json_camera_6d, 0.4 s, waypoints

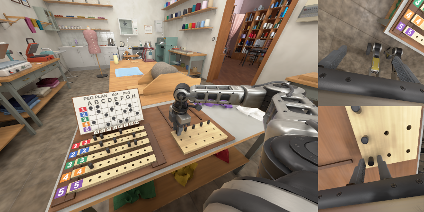R 90 122 529, 0 84 54, 36 51 -78, 28. L -357 207 151, 0 84 55, 81 -32 49, 110. Base. Head -36 33. Camera 438, 0 -84 -55
{"right": {"position": [0.090, 0.122, 0.529], "rotation": [0.935, -0.192, 0.300, 0.356, 0.508, -0.785], "gripper": 0.028}, "left": {"position": [-0.357, 0.207, 0.151], "rotation": [-0.588, -0.442, 0.678, 0.809, -0.321, 0.493], "gripper": 0.110}, "base": [0.000, 0.000, 0.000], "head": [-0.628, 0.577]}

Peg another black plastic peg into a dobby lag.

{"right": {"position": [0.090, 0.125, 0.531], "rotation": [0.935, -0.191, 0.300, 0.356, 0.508, -0.785], "gripper": 0.000}, "left": {"position": [-0.357, 0.207, 0.151], "rotation": [-0.588, -0.442, 0.678, 0.809, -0.321, 0.493], "gripper": 0.110}, "base": [0.000, 0.000, 0.000], "head": [-0.628, 0.577]}
